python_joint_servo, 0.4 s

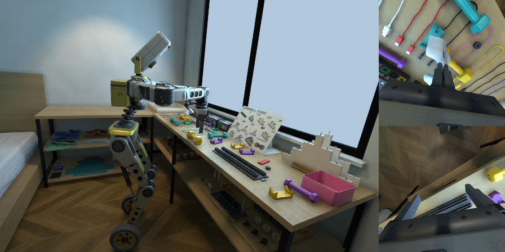R joints 88 61 -86 109 -90 92 -132, 420 -271 184, 0 0 -100, 0 100 0, 110. L joints 77 66 -76 45 -96 88 -153, 447 610 137, 0 0 -100, -75 66 0, 3. Torso joints 411. Base. Camera 221 -1311 471, 13 96 -25, 99 -11 8
right.servo_j([1.538, 1.058, -1.504, 1.899, -1.573, 1.612, -2.301])
right.gripper.move(0.110)
left.servo_j([1.342, 1.150, -1.320, 0.787, -1.668, 1.534, -2.664])
left.gripper.move(0.003)
torso.move(0.411)
base.move(0.000, 0.000, 0.000)

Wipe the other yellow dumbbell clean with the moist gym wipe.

left.servo_j([1.336, 1.146, -1.320, 0.784, -1.666, 1.528, -2.661])
left.gripper.move(0.005)
